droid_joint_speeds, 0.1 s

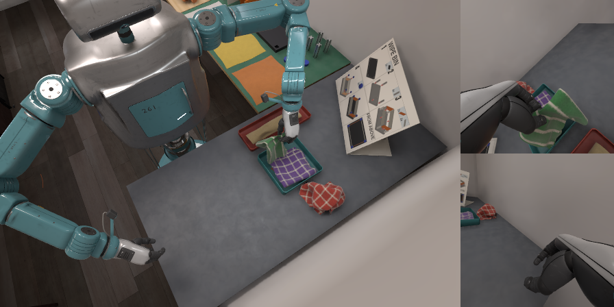R joints 73 66 -90 100 99 -26 5, 498 -237 922, -9 42 -90, 92 38 9, 17, tips 15 24 124, 15 69 125, 7 43 74. L joints 84 84 -91 124 73 -58 38, 391 333 957, -26 -9 -96, -96 15 24, 0, tips 16 -40 123, 20 -55 125, 5 -53 124. Torso joints 334. Base. Camera 719 -42 1781, -40 19 -90, 52 86 -5

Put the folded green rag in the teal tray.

[0.00, 0.00, 0.00, 0.00, 0.00, 0.00, 0.00, 0.82, 0.000, 0.000, 0.000, 0.000, 0.000, 0.000, 0.000, 0.000, 0.000, -0.08, -0.05, -0.04, -0.05, -0.12, 0.05, 0.04, 1.00, 0.000, 0.000, 0.000, 0.000, 0.000, 0.000, 0.000, 0.000, 0.000, 0.000, 0.000, 0.000, 0.00]
